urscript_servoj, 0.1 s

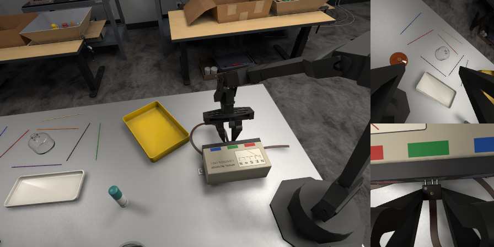R joints 28 11 115 10 73 24, 300 -300 46, -36 0 -93, 1 100 0, 21. L joints -22 -58 120 17 84 -166, 220 472 317, 61 -6 -79, 41 -83 38, 66. Camera -73 -157 568, 67 -2 -74, -10 -99 -7
servoj([0.4967, 0.1836, 2.0134, 0.1791, 1.2748, 0.4227]) # right
rq_move(174) # right
servoj([-0.3855, -1.0206, 2.0939, 0.2891, 1.4735, -2.9004]) # left
rq_move(0) # left

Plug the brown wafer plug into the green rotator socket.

servoj([0.5003, 0.1757, 2.0261, 0.1838, 1.2717, 0.4239]) # right
rq_move(213) # right
